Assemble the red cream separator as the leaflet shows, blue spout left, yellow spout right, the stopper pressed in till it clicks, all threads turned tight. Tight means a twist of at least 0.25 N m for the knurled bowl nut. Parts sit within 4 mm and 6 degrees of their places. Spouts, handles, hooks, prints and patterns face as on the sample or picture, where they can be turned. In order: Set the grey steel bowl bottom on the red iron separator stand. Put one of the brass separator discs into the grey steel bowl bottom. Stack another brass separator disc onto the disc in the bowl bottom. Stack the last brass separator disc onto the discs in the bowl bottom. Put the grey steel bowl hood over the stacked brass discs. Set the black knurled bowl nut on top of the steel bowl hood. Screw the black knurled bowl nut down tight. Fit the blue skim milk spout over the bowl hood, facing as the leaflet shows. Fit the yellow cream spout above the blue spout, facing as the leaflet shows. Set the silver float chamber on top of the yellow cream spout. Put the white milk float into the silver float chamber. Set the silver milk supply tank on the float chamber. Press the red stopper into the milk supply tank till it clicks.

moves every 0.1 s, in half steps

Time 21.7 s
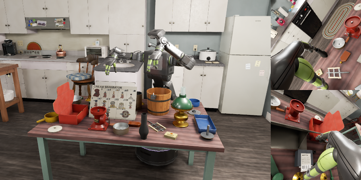C518 R440607715500600500440500420096t515488623i523606624m506606625r490540566l479539559e434575807 L526580625500600500561500580096t515512623i523394624m506394625r490460566l479461560e605574653

B521490464
B512494479
hold
hold
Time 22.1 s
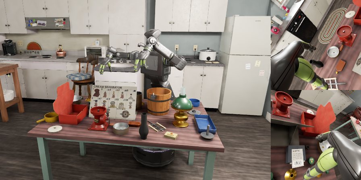C518 R429607721500600500434500425096t515488623i523606624m506606625r490540566l479539559e431575814 L508580626500600500566500575096t515512623i523394624m506394625r490460566l479461560e590574648

hold
hold
hold
hold
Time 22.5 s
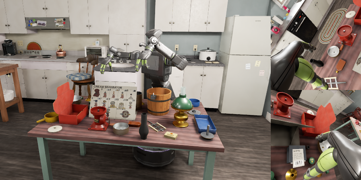C518 R431606721500600500434500425096t515488623i523606624m506606625r490540566l479539559e431575813 L510579626500600500566501575096t515512623i523394624m506394625r490460566l479461560e590574648

hold
hold
hold
hold
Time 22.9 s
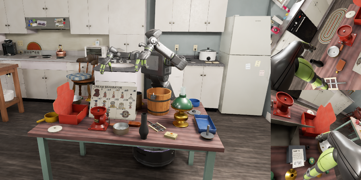C518 R430607721500600500434500425096t515488623i523606624m506606625r490540566l479539559e431575813 L510580626500600500566500575096t515512623i523394624m506394625r490460566l479461560e590574648

R498508508500504500500t500509501i500488501m500491500 L510504494t500491501i500513501m500509500
R493522517500510500500t500512501i500485501m500488500 L521512485t500488501i500515501m500512500
R490538528500516500500t500513501i501487500m500488500 L539520473500498500500t500487501i501513500m500512500
R485552539500524500500t500512500i501489500m500488500 L556526462500494500500t500488500i501511500m500512500
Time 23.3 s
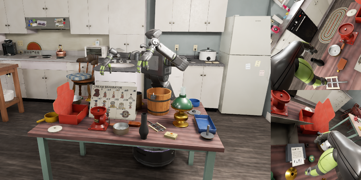C518 R428611724500600500429500429078t515499624i523591625m506595625r490540566l479539559e432577816 L514582622500600500566500575078t515501624i523409625m506405625r490460566l479461560e594576648

R481568553500532500500t500513500i500488500m500488500 L570536451500488500500t500487500i500512500m500512500
R477578560499536502500t500512500i500488500m500488500 L580542444500482500500t500488500i500512500m500512500
R477584560499536502500t500512500i500494500m500488500 L583544442500478500500t500488500i500512500m500512500
R480590557500536500500i500495500m500495500 L583544442500478500500t500490500i500507500m500512500
